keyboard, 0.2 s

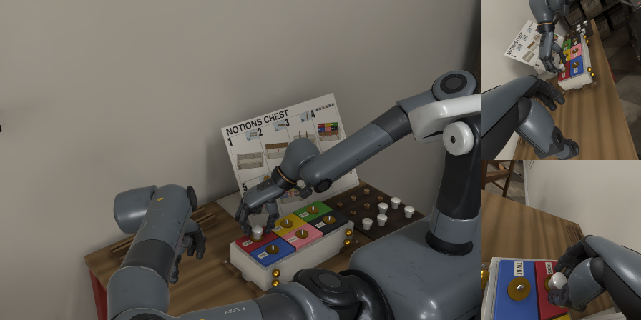R 41 819 1079, 0 100 1, -100 0 -3, 29, tips 16 24 124, 26 69 124, 6 69 124, -13 40 66. L -113 727 845, 0 100 1, -43 0 -90, 66, tips 17 -6 124, 27 -88 125, 6 -88 125, -13 -40 67. Base. Camera 936, 0 50 87, 100 0 0

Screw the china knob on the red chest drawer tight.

R> a1 r1 q11 x1
